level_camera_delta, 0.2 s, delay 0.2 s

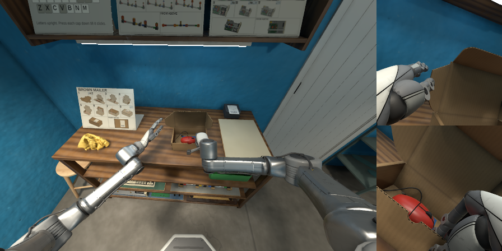R 63 625 483, -2 97 24, -6 -24 97, 0, tips 17 42 134, 25 56 136, 5 55 135, -11 54 132. L -138 566 505, 82 46 33, 11 44 -89, 40, tips 30 -104 101, 29 -155 104, 5 -165 110, -19 -157 105. Base. Head 1 43. Camera 1504, 0 69 73, 100 0 0

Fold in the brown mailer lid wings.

R500501500501500500500t503536481i494477488m500491496r500493497 L507506518500500500499t500500500i500501500m500500500 B500500500 E500500
